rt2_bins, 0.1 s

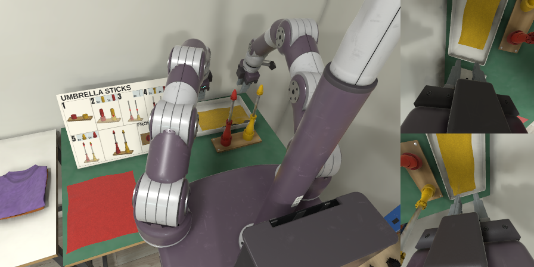R 590 -283 972, 27 0 -96, 96 0 27, 30. L 593 -90 975, 27 -14 -95, -96 0 -27, 30. Base. Camera -224 231 1680, 63 -26 -74, -33 -94 5

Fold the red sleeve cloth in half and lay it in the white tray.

0 125 146 128 129 135 127 174 125 145 128 136 129 129 174 128 128 128
